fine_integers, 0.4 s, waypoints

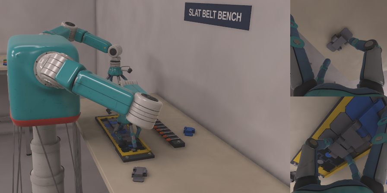R 311 -186 28, 0 0 -100, 100 -1 0, 41, tips 0 -26 123, 95 0 110, 0 29 122, -93 0 111. L 433 415 80, 1 0 -100, 21 -98 0, 62, tips 0 38 123, 96 0 108, 0 -37 123, -97 0 108. Base. Camera -88 -1376 586, 35 89 -29, 93 -36 3
31060,-18630,2779,-22286,-22121,-38,4087,0,-2568,12270,9453,0,11011,0,2858,12244,-9312,0,11134,43303,41521,8021,-31220,-3268,-91,6168,0,3759,12329,9637,0,10842,0,-3749,12325,-9669,0,10815,0,0,0

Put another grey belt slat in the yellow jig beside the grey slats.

31053,-18645,3000,-22293,-22125,-52,6124,0,-3817,12282,9502,0,10953,0,3753,12240,-9488,0,11000,43315,41511,8021,-31199,-3289,-106,6174,0,3699,12299,9629,0,10850,0,-3834,12314,-9709,0,10777,1,0,-1
